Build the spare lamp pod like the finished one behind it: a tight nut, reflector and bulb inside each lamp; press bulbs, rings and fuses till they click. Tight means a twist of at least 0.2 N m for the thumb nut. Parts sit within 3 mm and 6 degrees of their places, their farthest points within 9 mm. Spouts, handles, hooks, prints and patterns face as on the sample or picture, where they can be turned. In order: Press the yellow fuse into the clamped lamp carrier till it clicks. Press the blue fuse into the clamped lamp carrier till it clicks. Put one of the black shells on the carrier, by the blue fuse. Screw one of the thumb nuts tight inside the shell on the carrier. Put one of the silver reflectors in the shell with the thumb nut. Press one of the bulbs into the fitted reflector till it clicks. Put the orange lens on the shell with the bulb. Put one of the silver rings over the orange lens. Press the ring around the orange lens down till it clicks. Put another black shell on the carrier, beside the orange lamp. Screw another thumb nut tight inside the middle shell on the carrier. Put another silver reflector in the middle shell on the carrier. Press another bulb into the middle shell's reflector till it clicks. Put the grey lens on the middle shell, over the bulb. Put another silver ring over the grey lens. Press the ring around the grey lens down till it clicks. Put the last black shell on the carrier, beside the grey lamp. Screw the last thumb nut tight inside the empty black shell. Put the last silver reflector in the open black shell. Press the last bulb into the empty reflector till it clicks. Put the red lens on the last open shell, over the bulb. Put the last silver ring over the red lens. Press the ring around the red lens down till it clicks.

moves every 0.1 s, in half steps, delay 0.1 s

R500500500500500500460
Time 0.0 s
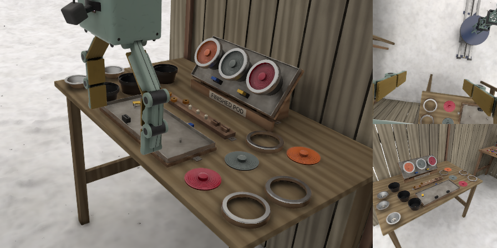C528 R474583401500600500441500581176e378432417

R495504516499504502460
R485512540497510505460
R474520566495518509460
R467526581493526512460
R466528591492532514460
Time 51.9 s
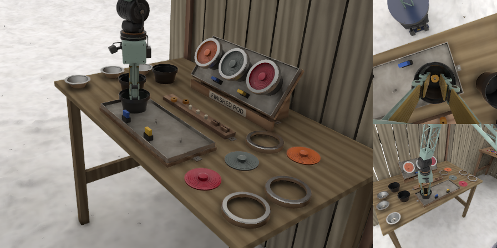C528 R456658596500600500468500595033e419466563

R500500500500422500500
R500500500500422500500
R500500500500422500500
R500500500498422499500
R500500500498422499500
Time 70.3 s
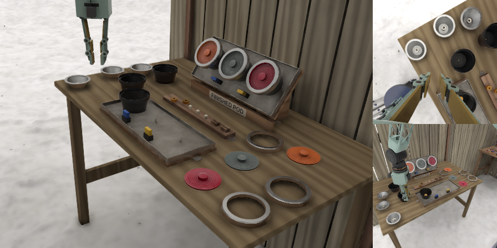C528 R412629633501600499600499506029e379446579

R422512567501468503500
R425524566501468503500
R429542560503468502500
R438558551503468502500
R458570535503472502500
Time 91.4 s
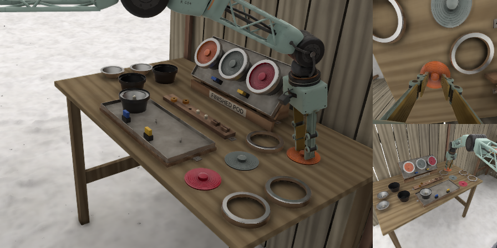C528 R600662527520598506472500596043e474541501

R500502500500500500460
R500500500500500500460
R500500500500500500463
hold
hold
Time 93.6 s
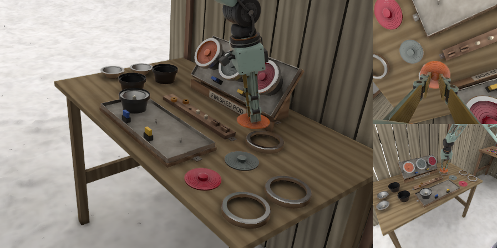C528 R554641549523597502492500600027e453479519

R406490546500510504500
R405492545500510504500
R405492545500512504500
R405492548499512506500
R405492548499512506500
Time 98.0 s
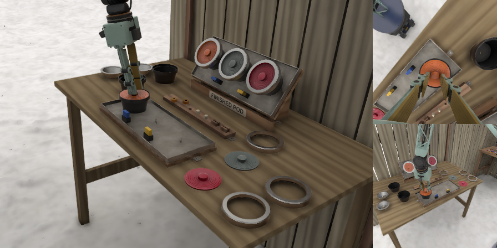C528 R458640595520598494531500595039e405451563

R577484465500486504540
R596498458500484504540
R597502456501484505540
R596508458501484505540
R596512458501484503540
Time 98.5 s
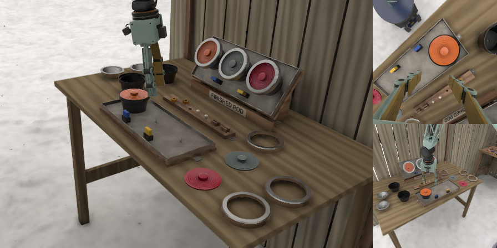C528 R482638584514599496517502599108e420455550

R598512459499484502534
R597512456499482502500
R597512456502482501500
R597512456502484501500
R598512459500484500500
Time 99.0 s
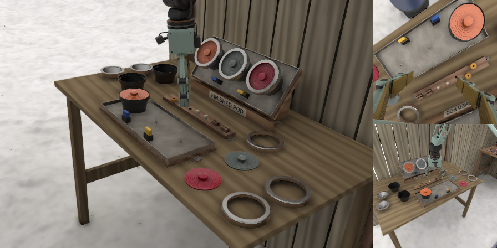C528 R509641572510600498501501600142e436465538

R596514458499484502500
R596512458499484502500
R596514458500484500500
R596514458500484500500
R597512456502484501500
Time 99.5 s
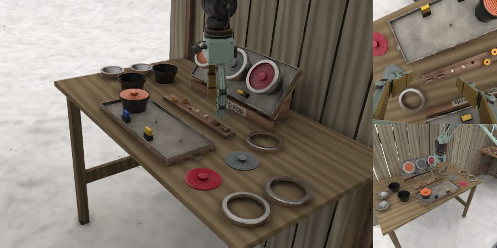C528 R536645561505600499485502599142e451481528

R597514456502484501500
R596516458500484500500
R595518459500484500500
R593522458500484500500
R584528462500486500500
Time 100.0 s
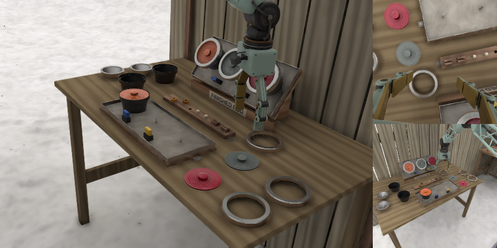C528 R562649549500600500469500595142e464506518

R570532473501488498500
R544536485
R519532493
R504520500
hold
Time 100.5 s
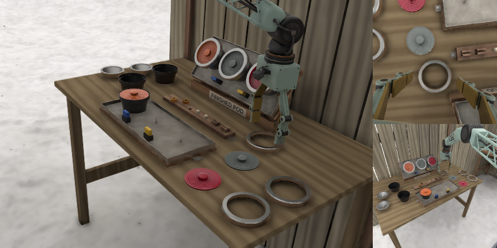C528 R572656544499600500464499593142e469525514

hold
hold
hold
hold
hold
R501500503
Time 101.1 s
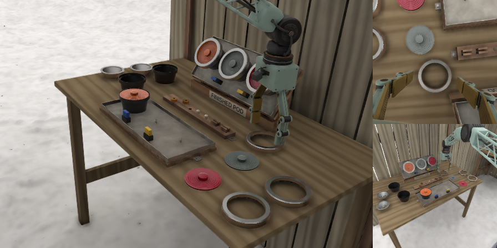C528 R572656545500600500464500593142e468523515

hold
R500500500
hold
hold
R500520500
R500540500
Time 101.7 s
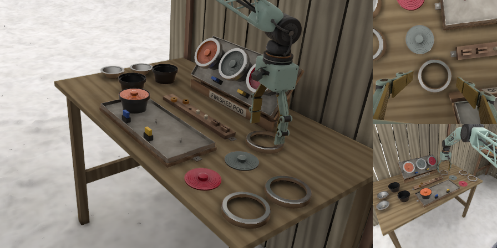C528 R572657545500600500464500593142e469524515

R500544500
R500532500
R500516500
R500506500
hold
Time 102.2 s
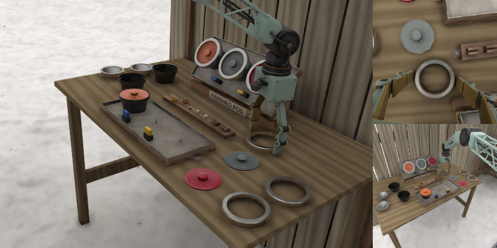C528 R572665545500600500464500593142e469530515

R500500500500500500460
R500502500500500500460
R500500500500500500460
R500500500500500500460
R500500500500500500460
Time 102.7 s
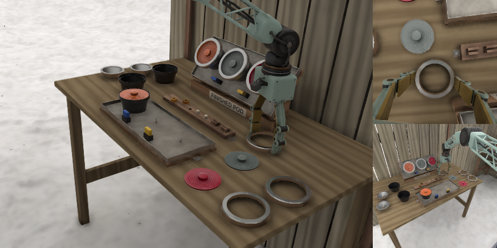C528 R572665545500600500464500593125e469530515

R500500500500500500490
R500500500500500500490
R500500500500500500490
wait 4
R497474501
R490446505
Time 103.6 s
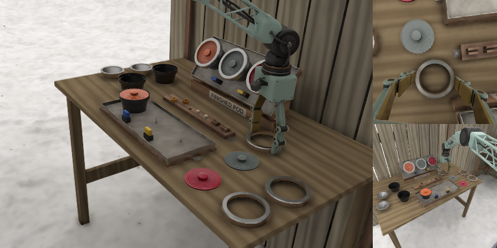C528 R572664545500600500464500593125e469528515

R467426515
R442434526
R420446536
R408458540
R401472543
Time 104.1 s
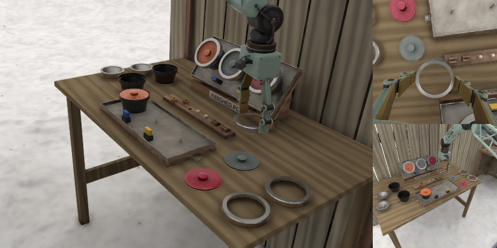C528 R555648552503600501464500593125e460497520

R403480544
R403484544
R401486543499500506500
R401486543
R400488545
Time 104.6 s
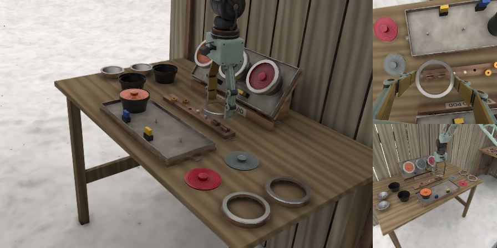C528 R528643564502600500464501593125e448477529

R402488546
R402486546
R403486544
R401486543
R401488543
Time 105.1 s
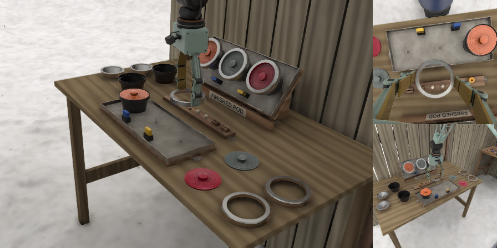C528 R501639576502600500464501593125e434463539

R403488544
R402488546
R400488545
R402490546
R403494544
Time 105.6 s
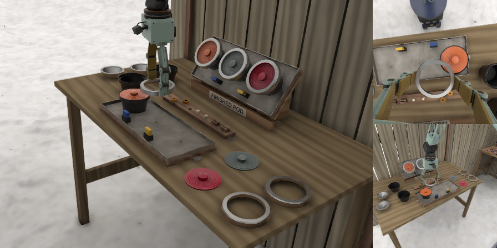C528 R473636588502600500464501593125e419453549

R412502540
R425510534
R453522523
R479528511
R496520502
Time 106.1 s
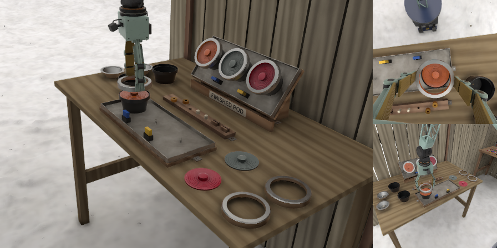C528 R456639596501600499464501593125e412452557

hold
hold
R502500501
hold
hold
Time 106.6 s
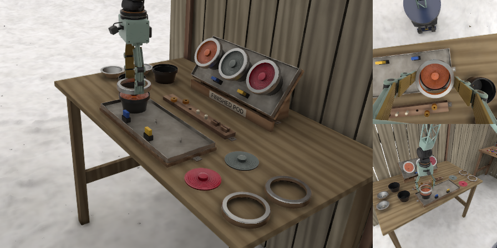C528 R457640596500600500464500593125e413453557

R500516500
R500532500
R502534501
R500522500
R500516500
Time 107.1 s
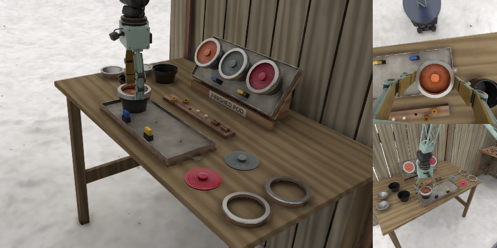C528 R457646596500600500464500593125e415458559

R500514500
R500508500
hold
hold
hold
hold
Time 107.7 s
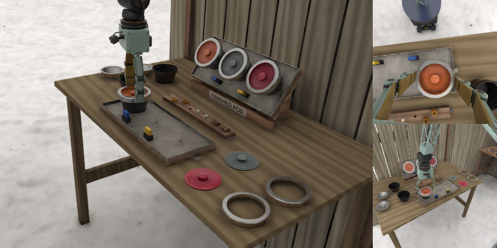C528 R457648596500600500464500593125e416459560

R500502500500500500510
hold
hold
hold
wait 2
R500476500
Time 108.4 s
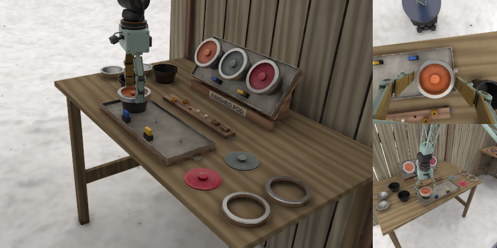C528 R457648596500600500464500593135e416459560

R498456499500500500461
R498464499
R500490500
hold
hold
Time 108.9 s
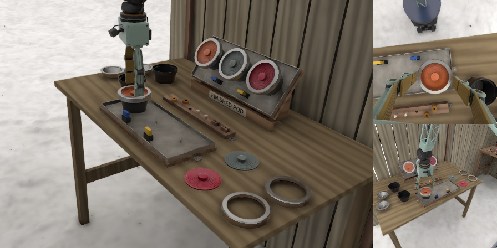C528 R457642596500600500464500593105e414454558

hold
R500502500500500500504
R500502500
R500506500
R500514500
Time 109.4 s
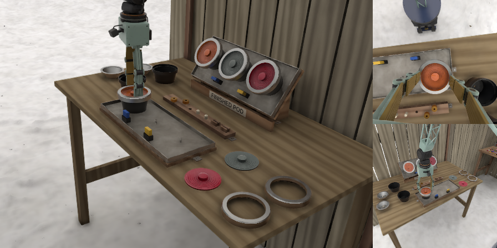C528 R457643595500600500464500593100e414455558

R500522500
R500524500
R500530500
R500532500500500500497
hold
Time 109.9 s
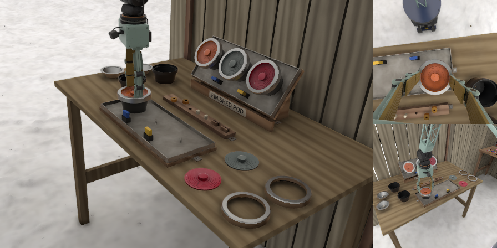C528 R457644596500600500464500593101e415456559

hold
hold
hold
R500512500500500500506
R500496500
R500492500
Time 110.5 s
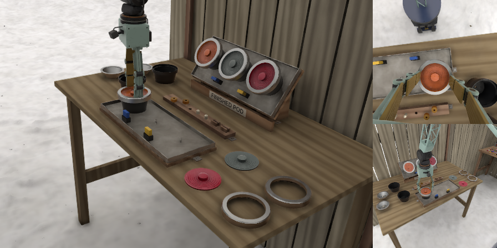C528 R457644596500600500464500593098e414455558

hold
R500498500
hold
hold
hold
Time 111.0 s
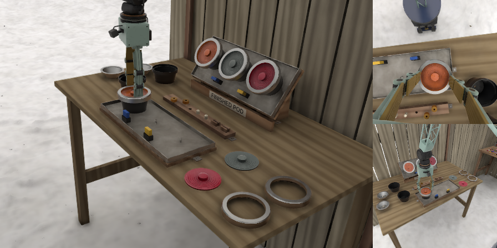C528 R457643596500600500464500593106e414455558

hold
hold
R497482517500492500528
R494468536500484500500
R490470562500476500500
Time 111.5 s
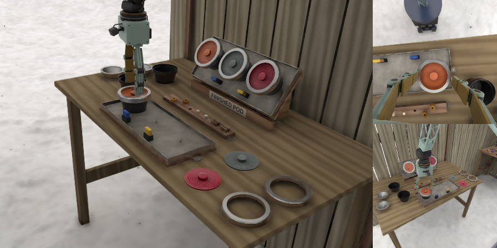C528 R456639599500600500458500591129e411453559

R488484577500468500500
R486496588500464500500
R485500589500464500500
R486504588500466500500
R486508588502466501500
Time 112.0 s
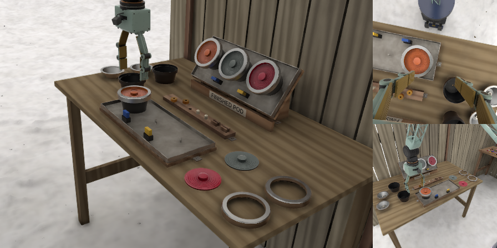C528 R452637622500600498432501573134e405458571

R486510588503464499500
R486514585503464499500
R486518581504468500500
R489524568504472500500
R495530544503484499500
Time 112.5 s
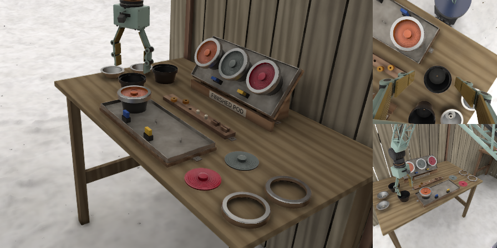C528 R449641645499600498412500547134e401469583

R497532517
R501520503505500499500
hold
hold
hold
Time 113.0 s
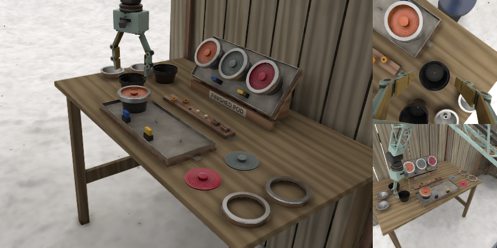C528 R448645647500600500411500545134e401472585

hold
hold
R500524500
R500548500
R502556501
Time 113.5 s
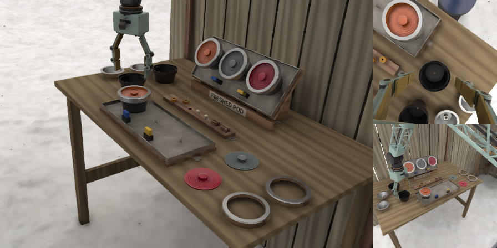C528 R448651647500600500411500545134e402476586

R502540501
R500520500
hold
R499498497
R499500497500500500460
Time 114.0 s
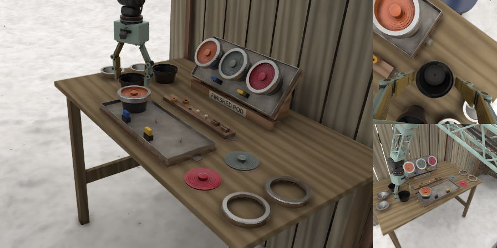C528 R448656647500600500411500545134e403480588

R500502500500500500460
R499500502500500500460
hold
hold
hold
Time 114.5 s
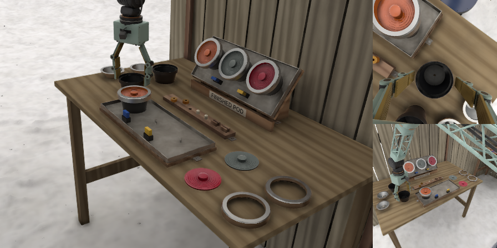C528 R448656647500600500411500545134e403480588

hold
R503500499500500500460
R503500499500500500460
R500500500500500500490
R498500499500500500490
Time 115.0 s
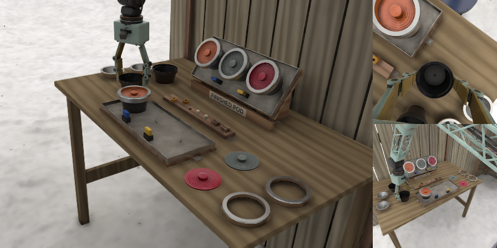C528 R448656647500600500411500545114e403480588

R500500500500500500490
R500500500
hold
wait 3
R500474500
R501446498500496500500
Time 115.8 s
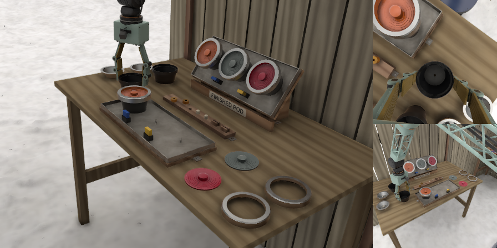C528 R448656647500600500411500545114e403479587

R502420492500486500500
R508410484499478502500
R513406468497476501500
R517412452497474501500
R523430435499474502500
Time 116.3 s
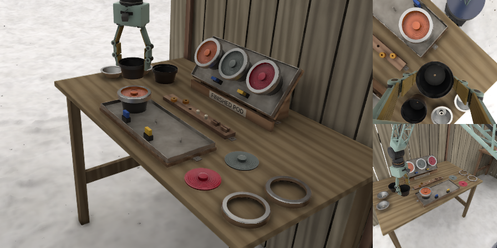C528 R450633642501600501405501530114e400460577

R530446420498474503500
R534466409496474502500
R538482403497474501500
R536492402497474501500
R536498402497474501500
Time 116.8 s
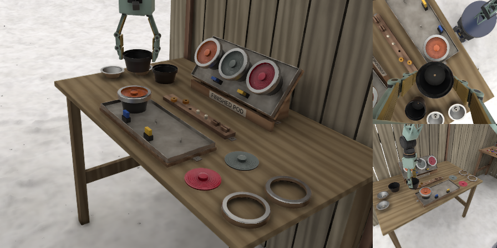C528 R459622618500600502400500504114e405448560

R536500402496474500500
R537502401496476500500
R537500401497476501500
R537502401498474499500
R536512402498474499500
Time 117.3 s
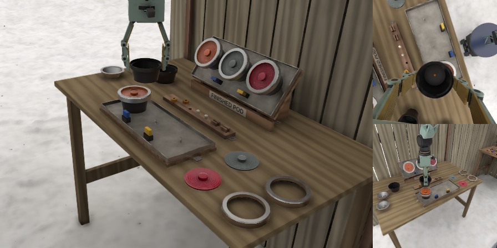C528 R469622591500600501402500479114e414443545

R534522406497474498500
R531540414496474500500
R527556425496476500500
R519570449498478499500
R511570470498482499500
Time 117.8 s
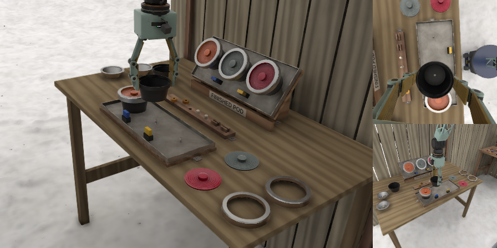C528 R478633568499600501410500456114e426449535

R505556489498490496500
R501540498
R500518500
R500506500500500500500
hold
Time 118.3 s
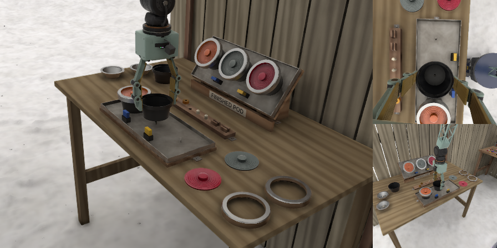C528 R479644565501600500413500450114e430456537

hold
R499516502
R499530502
R501532503
R500520500
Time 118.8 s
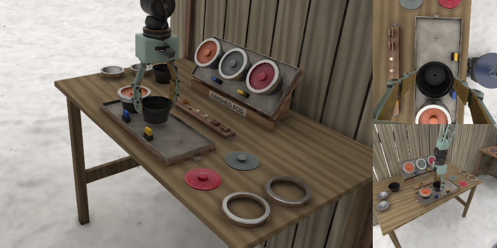C528 R479649565500600500413500450114e432460539

R500516500
R500518500
R500510500
R500502500
hold
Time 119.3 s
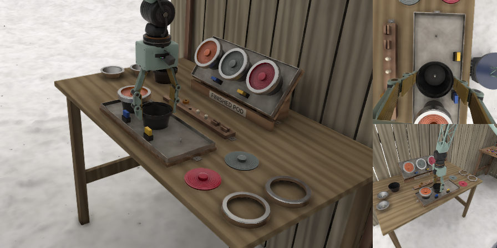C528 R479652565500600500413500450114e433462539

hold
R500500500500500500511
hold
hold
hold
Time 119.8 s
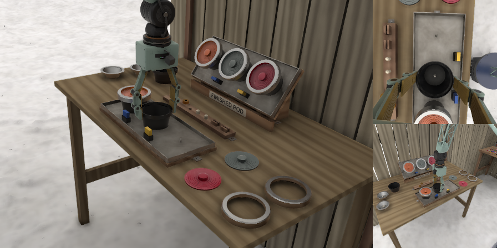C528 R479652565500600500413500450126e433462539

hold
hold
R500476500
R501452503500498500460
R505436522500490500460
R514438546500480500460
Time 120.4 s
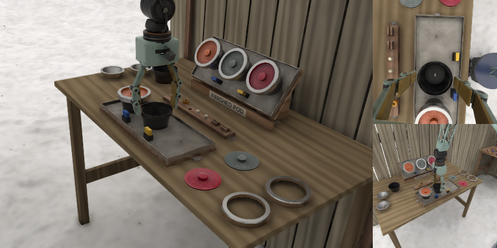C528 R479645566500600500414500449121e429456538

R520452571499472502460
R525472586499468502460
R529490595500466500460
R528498597501468498464
R528504597501468498500
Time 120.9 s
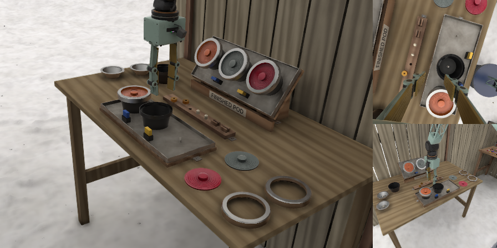C528 R485636587499600499432499427051e425459548

R529512595503468499500
R528526592503468499500
R526538584504468498500
R518552563504472498500
R512560538504478498500
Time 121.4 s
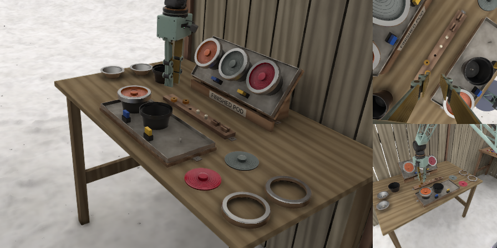C528 R492642612499600498457498410036e428476562

R507552519504488498500
R501538505504496498500
R500518500
hold
R500502500
